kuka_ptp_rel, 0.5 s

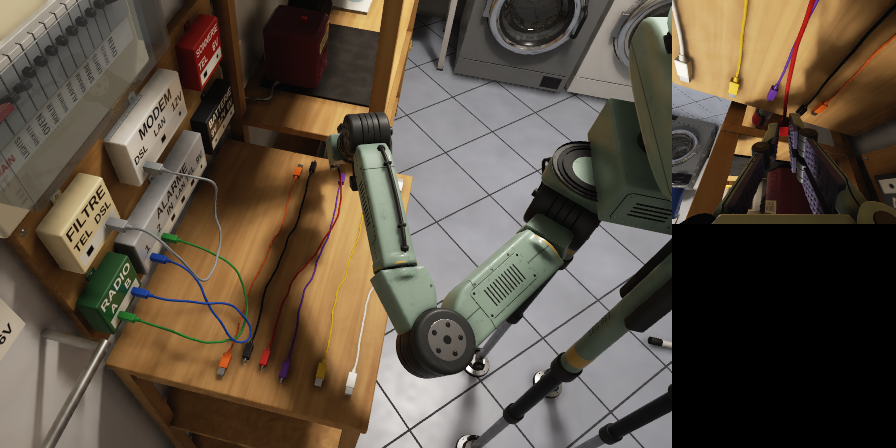R joints -61 85 72 127 -95 -72 -2, 663 -124 103, 26 -52 -82, 89 45 0, 12. Torso joints 597. Base. Camera 540 638 873, 9 -60 -79, -97 -22 6

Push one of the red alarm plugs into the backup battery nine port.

PTP_REL {A1 0.23, A2 12.14, A3 -3.61, A4 5.32, A5 10.66, A6 -5.95, A7 -45.58}
GRIP(0.0)
SET_torso({t1 1.5})
